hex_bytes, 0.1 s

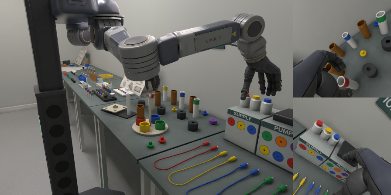R 356 183 638, 0 100 0, 86 0 50, 96, tips 15 -12 123, 21 106 124, 4 106 125, -13 107 122, -28 104 102. L 31 295 1210, -1 100 0, -83 -1 -56, 49, tips 15 -15 124, 24 -79 125, 6 -79 125, -10 -40 66, -21 -39 60. Base. Camera 1245, 0 29 96, 100 1 0

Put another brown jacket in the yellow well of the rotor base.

80080080080080080000080080080080080080080080080080080080080080080074171C82C7FC80081F7C5800800800800800800800800800800800800800800800800800800
